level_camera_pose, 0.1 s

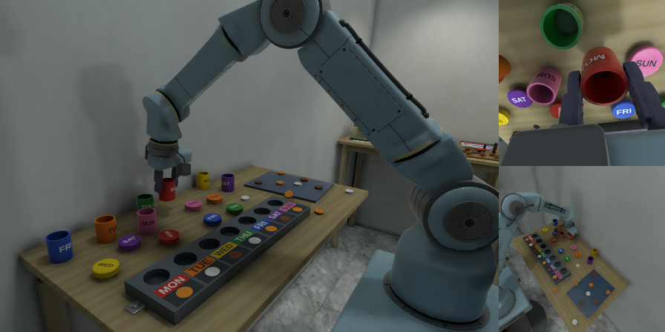R -205 262 695, -15 98 10, 57 0 82, 39. Base. Camera 343, 1 28 96, 100 -3 0
R449565424485598510557500582039 B500500500

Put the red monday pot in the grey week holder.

R451562412485598510556500583033
